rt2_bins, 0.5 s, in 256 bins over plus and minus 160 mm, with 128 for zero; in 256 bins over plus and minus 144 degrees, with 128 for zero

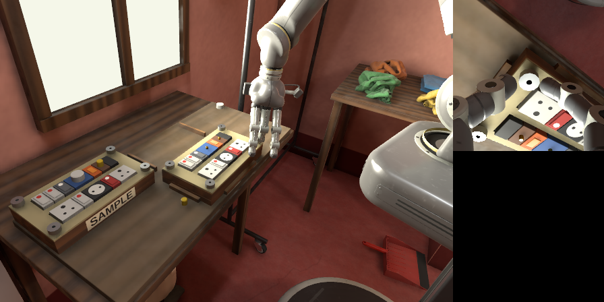R 509 49 99, 1 7 -100, -78 62 4, 25, tips 0 -25 176, 30 104 173, 0 23 178, -30 103 173. Camera 4 662 566, 59 -57 -57, -66 -75 7

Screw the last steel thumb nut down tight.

0 128 128 124 129 127 128 209 128 128 128 128 136 120 128 129 128 128 137 121
